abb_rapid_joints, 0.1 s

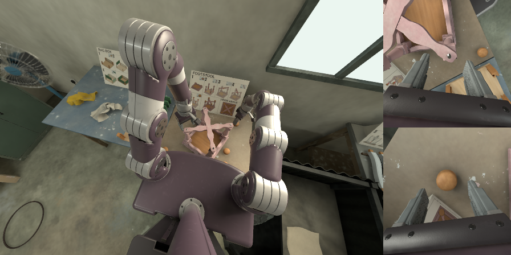R joints 1 82 -2 65 0 36 -58, 568 -197 833, 0 0 -100, -83 55 0, 72. L joints -10 27 -5 142 13 18 44, 322 128 1042, -4 -6 -100, -72 69 -1, 62. Torso joints 816. Base. Camera 4 16 1672, 44 12 -89, 26 -97 0
T_ROB_R: MoveAbsJ [1.1,81.7,-2.2,64.8,0.5,35.6,-57.9], vmax, fine, tool0;
T_ROB_R: g_MoveTo 72.1;
T_ROB_L: MoveAbsJ [-9.8,26.9,-5.2,142.0,12.6,18.1,44.2], vmax, fine, tool0;
T_ROB_L: g_MoveTo 62.1;
Set_torso [816.2];
Set_base [0.0,0.0,0.0];

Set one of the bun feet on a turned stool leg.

T_ROB_R: MoveAbsJ [1.1,83.8,-2.3,62.8,0.5,35.6,-58.0], vmax, fine, tool0;
T_ROB_L: MoveAbsJ [-9.8,27.0,-5.2,142.0,12.6,18.2,44.2], vmax, fine, tool0;
Set_base [-0.1,-0.1,0.0];
